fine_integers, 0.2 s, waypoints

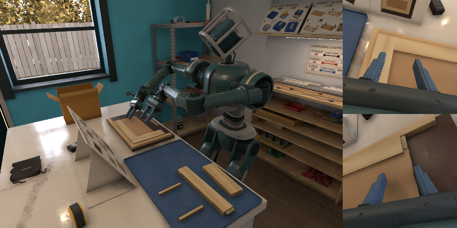R 468 -425 47, 72 19 -67, 0 -96 -27, 54. L 460 -177 126, 71 0 -71, -1 -100 -1, 54. Base. Camera 901 834 626, -48 -78 -40, -85 53 -3
46757,-42501,4747,-26598,1508,-11198,5446,45981,-17652,12560,-28979,149,-12026,5427,0,0,0

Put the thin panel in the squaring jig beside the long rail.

46735,-43066,5447,-26666,1429,-11101,5441,45976,-16123,12566,-29023,114,-12062,6127,13,-3,4
